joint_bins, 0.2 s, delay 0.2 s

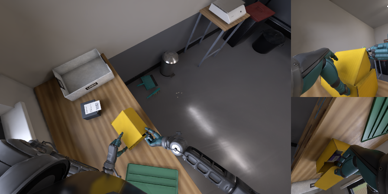R joints 30 43 -89 109 -100 26 -10, 268 49 146, 29 95 -15, -62 7 -78, 1, tips 17 33 125, 19 55 125, 7 45 63, -10 43 55. L joints -17 37 -84 94 86 98 -26, 153 150 103, 79 -17 -60, -59 -49 -64, 69, tips 16 10 123, 15 -104 124, 6 -43 74, -10 -40 66. Torso joints 757. Base. Head 26 69. Camera 210 24 895, 33 16 -93, 43 -90 0

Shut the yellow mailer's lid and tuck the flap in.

141 119 126 128 123 161 145 19 127 125 128 127 132 128 128 127 133 128 127 132 128 128 128 128 128 128 128 174 128 128 128 128 128 128 128 128 128 128 128 128 128 128 128 128 128 128
